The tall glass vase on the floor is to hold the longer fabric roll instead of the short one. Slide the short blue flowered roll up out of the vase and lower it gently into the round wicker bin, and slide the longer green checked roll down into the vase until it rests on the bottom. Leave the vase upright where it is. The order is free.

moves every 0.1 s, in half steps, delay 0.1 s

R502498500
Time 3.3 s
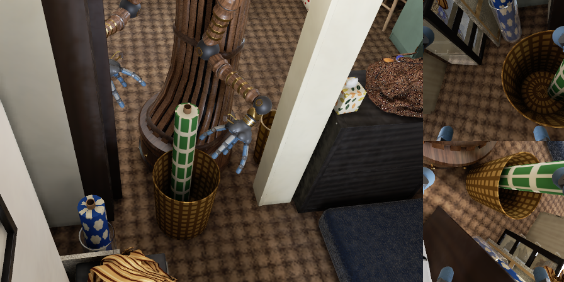C549 R428856624552582477507469405196t500390679i609500679m500609679r391500679e425812738 L544865550443569456424476561195t500610679i610500679m500390679r390500679e525813667

Li503500499r497500499
L502498502i513500495r487500495
R500500502 Li523500489r477500489
Li529500483r471500483
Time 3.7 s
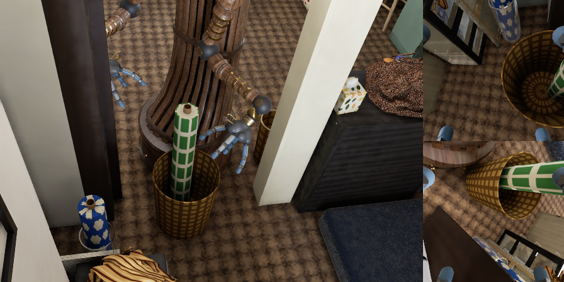C549 R428856624552582477507469405196t500390679i609500679m500609679r391500679e425812738 L544865550443569456424476561195t500610679i618500676m500390679r382500676e525813667

Li522500484r478500484
Li511500491r489500491
Li505500496r495500496
hold
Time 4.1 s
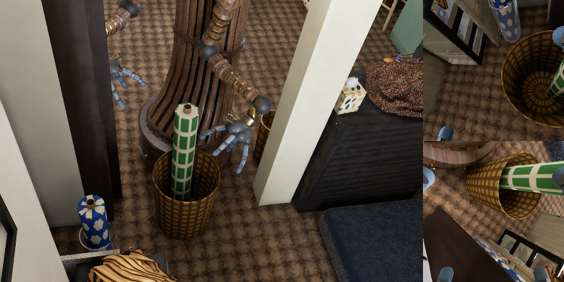C549 R427856624552582477507469405196t500390679i609500679m500609679r391500679e425812738 L544865550443569456424476561195t500610679i640500663m500390679r360500663e525813667

Li506500495m500501500r494500495
L507500488t500494500m500506500
L514500471t500488500m500512500
L522502445498502500500t500489500m500512500
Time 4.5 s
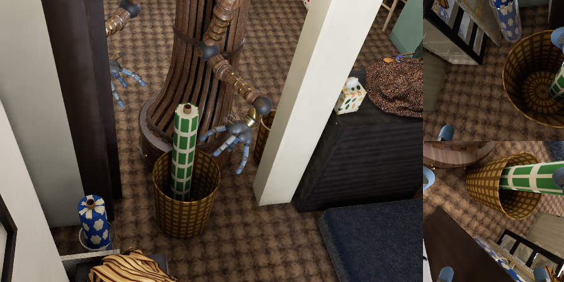C549 R427856624552582477507469405196t500390679i609500679m500609679r391500679e425812738 L545865547443569456424476561186t500603679i646500658m500397679r354500658e527814664

L530504422t500491500m500511500
L529504400498502498500t500494500m500511500
L522504383t500495500m500511500
L505506378496504496500t500494500m500504500
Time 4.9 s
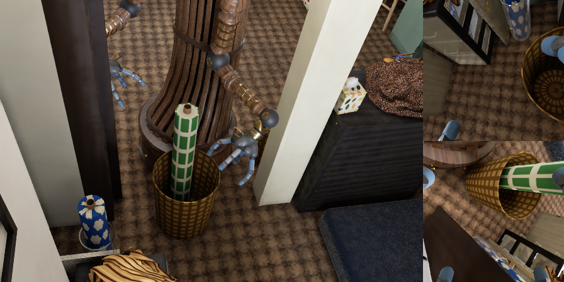C549 R428856624552582477507469405196t500390679i609500679m500609679r391500679e425812738 L550867529442569456425477562163t500593679i646500658m500410679r354500658e538817653

L483506378494504496500t500493500m500504500
L458508385494504496500t500499500m500501500
L435508395494506494500t500497500i498500502m500514500r502500502
L414506412494506494500t500501500i500500499m500502500r500500499
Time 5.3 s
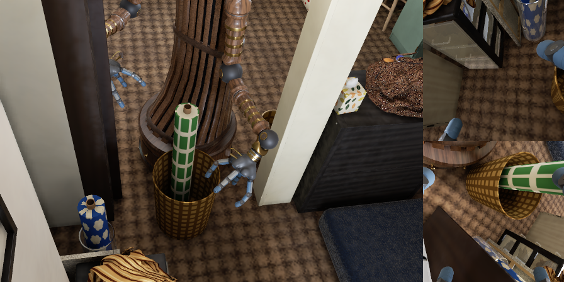C549 R428856624552582477507469405196t500390679i609500679m500609679r391500679e425812738 L544869502442569457428481566153t500588679i646500658m500415679r354500658e552817634

L399506427494504494500t500496500
L390506440494504494500
L383504452492506495500i503500497r497500497
L376504463492506495500i503500497r497500497e498492466
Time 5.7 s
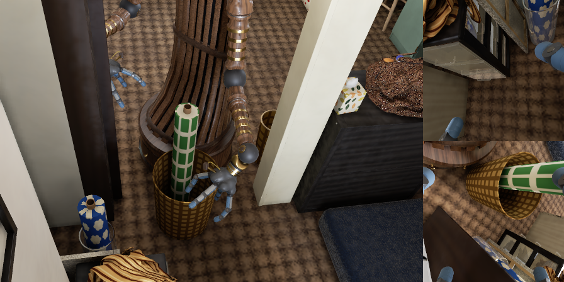C549 R428856624552582477507469405196t500390679i609500679m500609679r391500679e425812738 L522871486443571458430486570148t500584679i641500662m500417679r359500662e555815621

L374504473494506496500i503500497r497500497
L373502481494504496500
L371502487494504496500i503500497r497500497
L370502493496506498500i506500494r497500497
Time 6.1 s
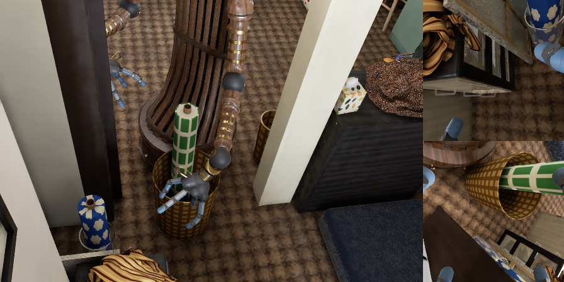C549 R428856624552582477507469405196t500390679i609500679m500609679r391500679e425812738 L494872479444571458433491573147t500584679i640500663m500417679r360500663e554813612

L370500497496506498500r497500498
L369498503494506498500i507500494
L369498511494506498500r495500496
L371496515496504496500i503500497r495500495
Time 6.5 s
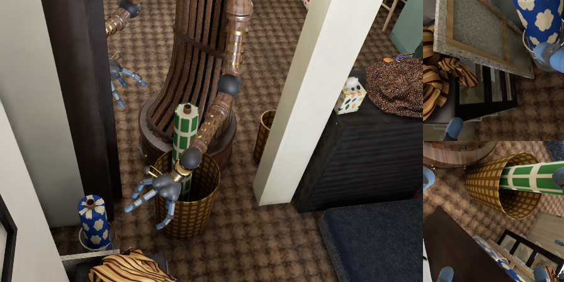C549 R428856624552582477507469405196t500390679i609500679m500609679r391500679e425812738 L466872478444572458436494577147t500584679i642500661m500417679r359500662e549810603

L370494517496504496500i503500497r496500496e463480457
L370494523496506498500i503500497r496500497
L374494527r497500497
L381490532498504498500r497500497
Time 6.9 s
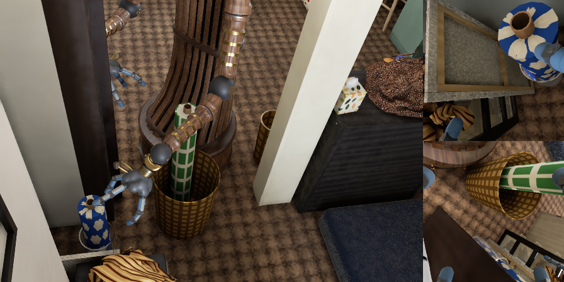C549 R427856624552582477507469405196t500390679i609500679m500609679r391500679e425812738 L437872481445572459439498579147t500584679i642500661m500417679r356500660e540806594

L396488531496504498500i505500496
L420490528
L446494522500502500500i503500497
L469492512
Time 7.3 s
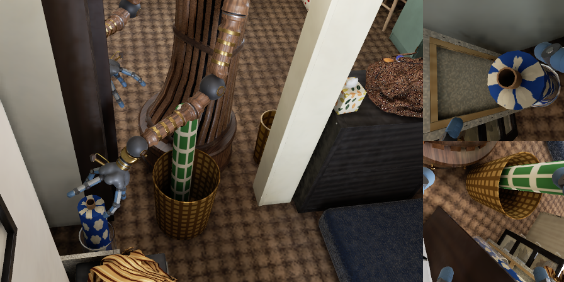C549 R427856624552582477507469405196t500390679i609500679m500609679r391500679e425812738 L417870487445573459440500580147t500584679i646500658m500417679r355500658e529802589

L490496505
hold
L502498502
hold
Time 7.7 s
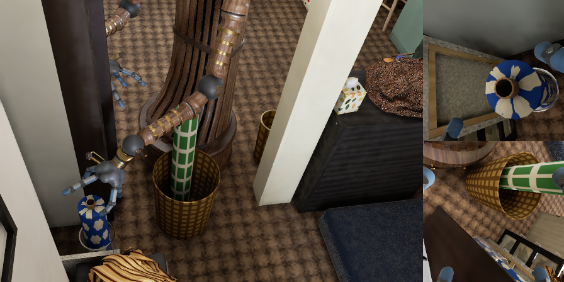C549 R427856624552582477507469405196t500390679i609500679m500609679r391500679e425812738 L414870488445573459440500580147t500584679i646500657m500417679r355500658e527801588

hold
L502498502
hold
L504496502
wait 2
L500502502
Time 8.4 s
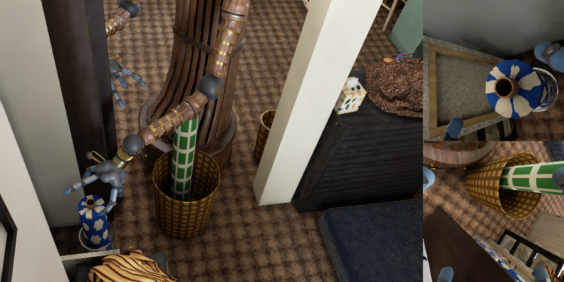C549 R427856624552582477507469405196t500390679i609500679m500609679r391500679e425812738 L414869488445573459440500580147t500584679i646500657m500417679r355500658e527802589

L498514502t500495500m500504500
L496528500
L496544500498502500500m500505500e487486483
L496558500t500498500m500505500e481482479
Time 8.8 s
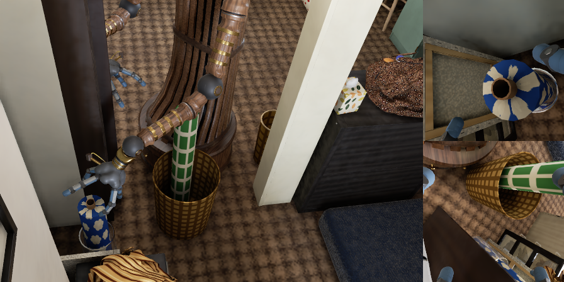C549 R427856624552582477507469405196t500390679i609500679m500609679r391500679e425812738 L413873488445573459440500580141t500580679i646500657m500419679r355500658e526801588

L496568500m500505500
L496574502t500498500m500505500
L498570500t500497500m500505500
L500560502m500505500
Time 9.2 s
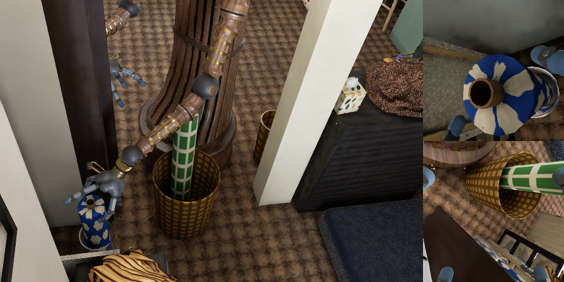C549 R427856624552582477507469405196t500390679i609500679m500609679r391500679e425812738 L412888488444572459441500581134t500578679i646500657m500425679r355500658e520797584

L500544502t500497500m500505500
L502530502t500496500m500505500
L502512502t500496500m500505500
Lt500496500m500505500
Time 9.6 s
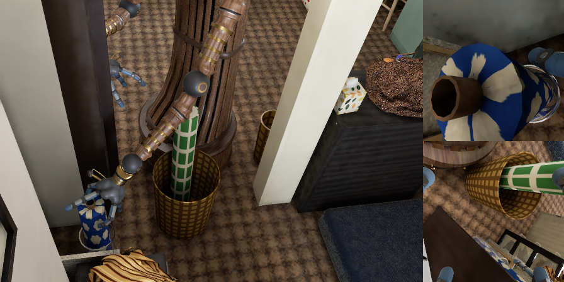C549 R427856624552582477507469405196t500390679i609500679m500609679r391500679e425812738 L412900488444572459441500581124t500574679i646500657m500431679r355500658e510790580

L504496502t500495500m500505500
Lt500495500m500505500
L502496502t500495500m500505500
Lt500495500m500505500
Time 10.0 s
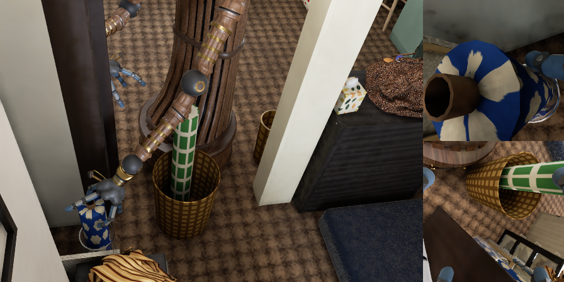C549 R427856624552582477507469405196t500390679i609500679m500609679r391500679e425812738 L412900488444572459441500581112t500568679i646500657m500437679r355500658e509789580

Lt500495500m500505500
Lt500495500m500505500
Lt500494500m500505500
Lt500498500m500501500
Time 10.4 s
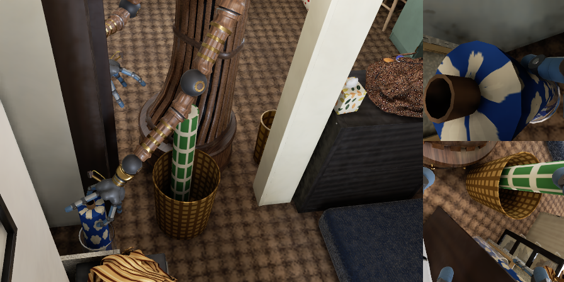C549 R427856624552582477507469405196t500390679i609500679m500609679r391500679e425812738 L412900487444572459441500581100t500562679i646500657m500442679r355500658e508789579

Lt500490497i497500503m500514496r502500502
Lt500480494i493500506m500529491r508500506
Lt500473491i493500506m500539485
Li492500506r508500506
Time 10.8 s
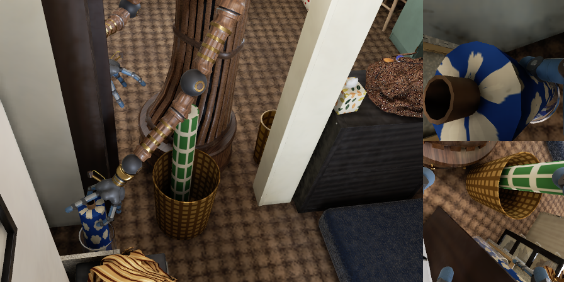C549 R427856624552582477507469405196t500390679i609500679m500609679r391500679e425812738 L412900488444572459441500581096t500559678i642500661m500444679r360500662e508789579

Lt500473492i492500506m500539486r508500506
Li492500506r508500505
Li492500505r508500505
Li492500505r508500505
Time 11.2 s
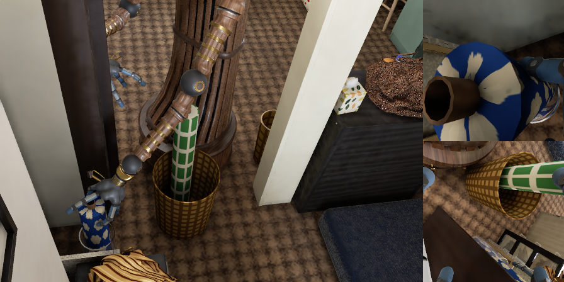C549 R427856624552582477507469405196t500390679i609500679m500609679r391500679e425812738 L412900488444572459441500581095t500559678i633500668m500444678r369500669e508789579

Li492500505r508500505
Li492500505r509500505
L504494504i492500504r509500504
L506492504
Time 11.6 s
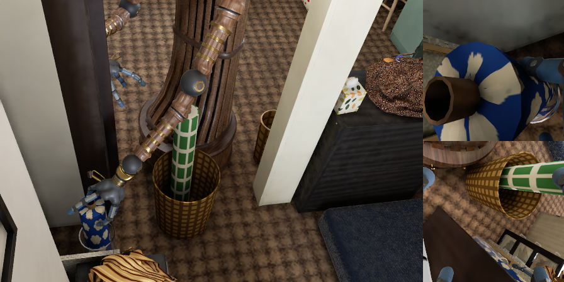C549 R427856624552582477507469405196t500390679i609500679m500609679r391500679e425812738 L412900488444572459441500581095t500559678i623500674m500444678r379500675e508789579

hold
Li496500501r502500501
hold
hold
R502496500 L502490502
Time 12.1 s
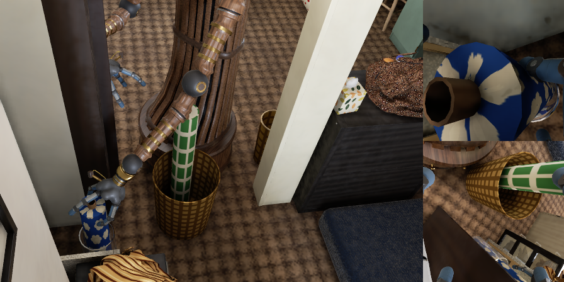C549 R427856624552582477507469405196t500390679i609500679m500609679r391500679e425812738 L412900488445573459441500581095t500559678i615500677m499444678r385500677e510790580

R502488500e500492494 L502482502e498486496
R502476502e500478496 L502470502e496472496
R502466502e502466496 L500454502m504539485e496460498
R502456502e502462494 L504442504e512466503
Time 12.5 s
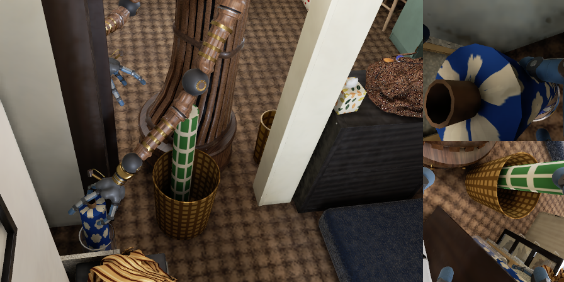C549 R427852624552582477507469405196t500390679i609500679m500609679r391500679e425810738 L412897488445573459441500581095t500559678i615500677m496444679r385500677e510788580

R502448502e503460492 L504434504e520470505
R502450502e503462492 L504442504e510464503
R502454502e503462492 L502448504e502460498
R502460502e502462494 L502454504e496456498
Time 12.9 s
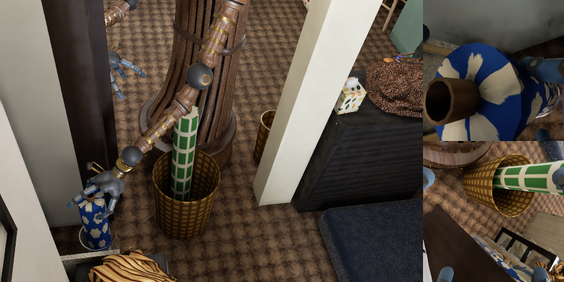C549 R428841624552582477507469405196t500390679i609500679m500609679r391500679e425801738 L412885488445573459441501581095t500559678i615500677m498444679r385500677e513781581

R502462502e502462494 L502454502e494454498
R502460502e500462494 L502452502e496456498
R502458502e501462492 L502448502e498458498
R502458502e503462492 L504450504e498456498
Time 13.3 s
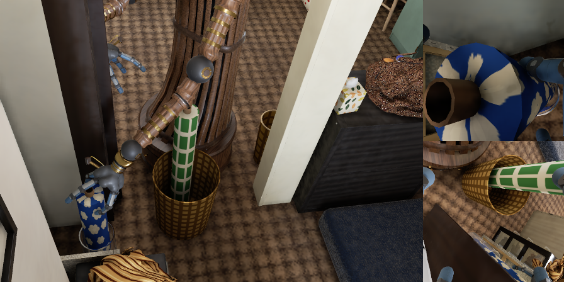C549 R428833624552582477507469405196t500390679i609500679m500609679r391500679e425792738 L412876488445573459441500581095t500559678i615500677m498444679r385500677e513772581

R502458502e503460492 L504452504m505539485e494454496
R502458502e500460494 L502454502e492452495
R502460502e500462494 L502454502e492454495
R502460500e503462492 L502452502e496456498
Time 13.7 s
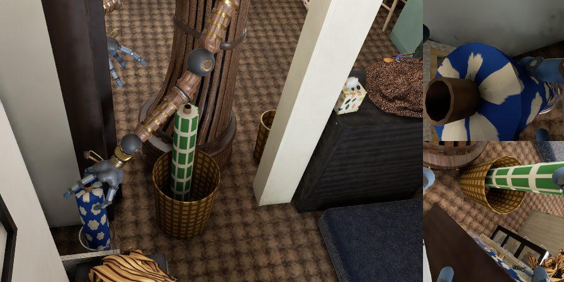C549 R428823624552582477507469405196t500390679i609500679m500609679r391500679e425782738 L412867488445573459441500581095t500559678i615500677m499444679r385500677e513762581

R502458500e503462492 L502450504e498458498
R502460502e502462494 L504452504e496456498
R502462502e502460494 L504456504e492454497
R502466502e500460496 L504460502e484448493
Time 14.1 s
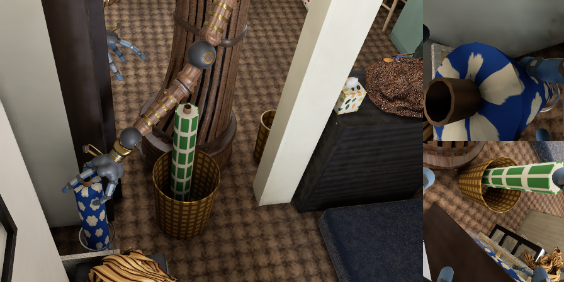C549 R428814624552582477507469405196t500390679i609500679m500609679r391500679e425771738 L412857488445573459441500581095t500559678i615500677m500444679r385500677e513751581

R502476502e500468496 L502468502e480452493
R500488502 Le478470492
L504492504
hold
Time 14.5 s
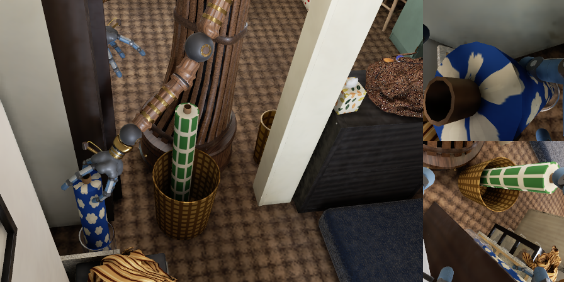C549 R427811624552582477507469405196t500390679i609500679m500609679r391500679e425766738 L412855488445573459441500581095t500559678i615500677m500444679r385500677e511745580

hold
hold
L502480506500498502500
L502468506500494502500
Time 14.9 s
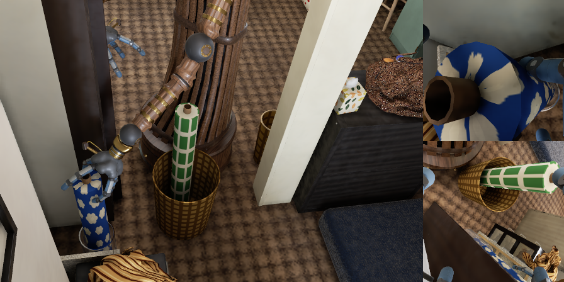C549 R427811624552582477507469405196t500390679i609500679m500609679r391500679e425766739 L412853488445572459441500580095t500559678i615500677m500444679r385500677e512746581

L502452504500488500500e533526514
L502436504500482500500e533528520
L500418504500476502500e524530534
L498398506500470502500e511528539
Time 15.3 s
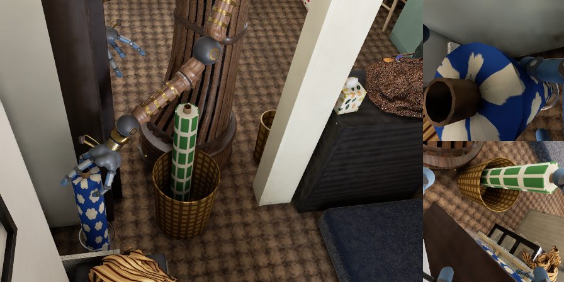C549 R427811624552582477507469405196t500390679i609500679m500609679r391500679e425766739 L412844488449573454433500574095t500559678i615500677m500444679r385500677e519751585

L500378506498466500500e502524534
R502498502 L502370506498462500500e492514526
L503370508498462500500e485504515
L507368509498462500500e480496505
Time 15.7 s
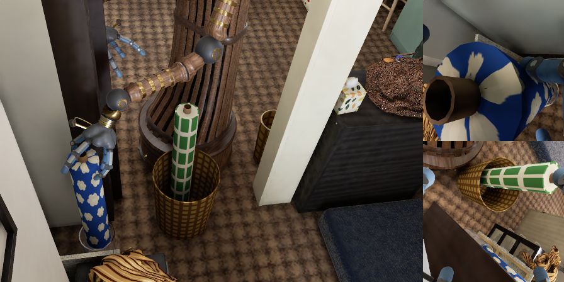C549 R427810624552582477507469405196t500390679i609500679m500609679r391500679e425766738 L413819489463573442415500553095t500559678i615500677m500444679r385500677e521757594

L515378513500464500500e478494498
L523390514500468500500
L533412518498476500500
L549434521498486500500
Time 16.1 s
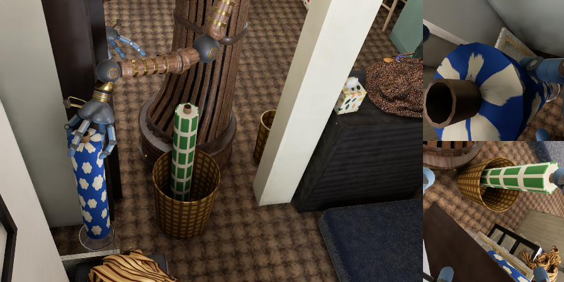C549 R427811624552582477507469405196t500390679i609500679m500609679r391500679e425767738 L417794491479572434405499530095t500559678i615500677m500444679r385500677e518757595

L564460531500494498500
L580478536500502498500
L595492543500510498500
L611498548500514500500
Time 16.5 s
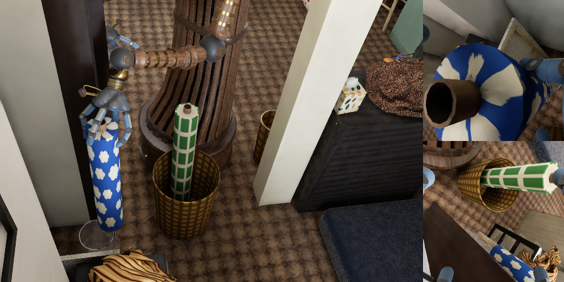C549 R427810624552582477507469405196t500390679i609500679m500609679r391500679e425767738 L433787497481572434404499527095t500559678i615500677m500444679r385500677e525762603

L618498554500518500500
L622498559498524498500
L626498561498528498500
L628498565500534500500
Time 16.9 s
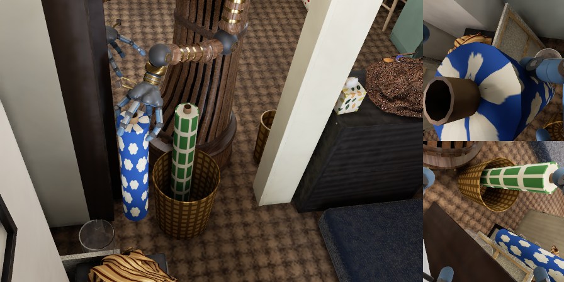C549 R427810624552582477507469405196t500390679i609500679m500609679r391500679e425767738 L459787509471572437409500542095t500559678i615500677m500444679r385500677e539771627

L629498569500540500500
L627498571500544500500
L621498571500546500500
L613496572500550500500
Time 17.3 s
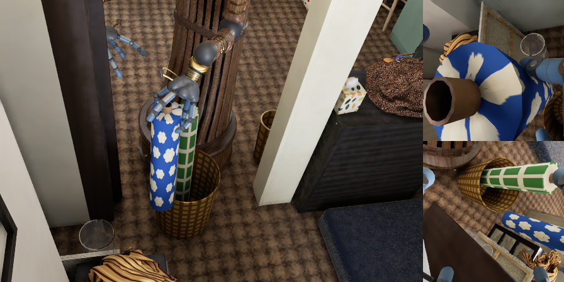C549 R427810624552582477507469405196t500390679i609500679m500609679r391500679e425767738 L487787524453572449426500567095t500559678i615500677m500444679r385500677e547772652

L603496571500552500500e500496522
L590496566500550500500e498500502
L578496562502546500500
L562496557502542500500
